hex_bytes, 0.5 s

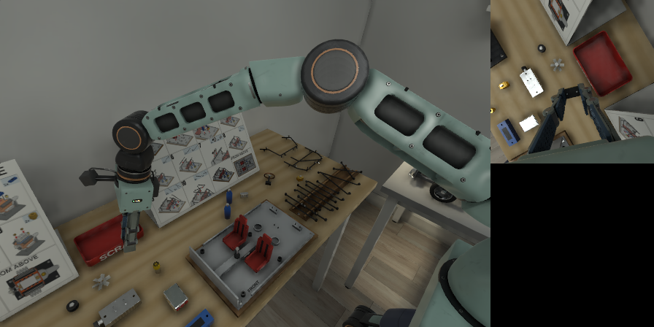R -257 511 391, -23 97 -12, -48 -1 88, 29. Base. Camera 596, 2 59 81, 100 -4 0

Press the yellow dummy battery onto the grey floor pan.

4AE6F63AD8267F3726FFF800800800
